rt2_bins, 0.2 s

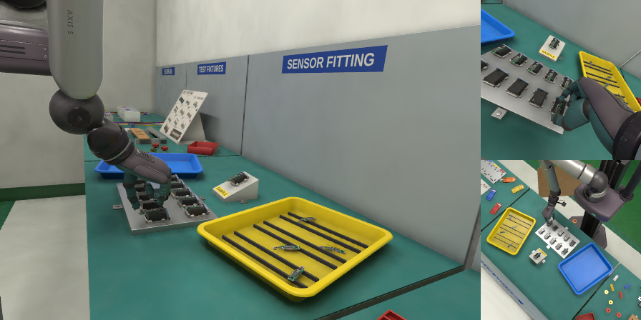R 277 -173 853, 4 25 -97, 100 0 4, 20, tips 15 23 125, 15 71 125, 7 44 74, -10 40 66, -22 39 60. Base. Camera 161 -777 1096, 46 86 -23, 89 -46 7

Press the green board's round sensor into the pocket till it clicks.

0 128 128 128 128 128 128 200 128 128 128 128 128 128 128 128 128 128 128 128 128 128 128 128 128 128
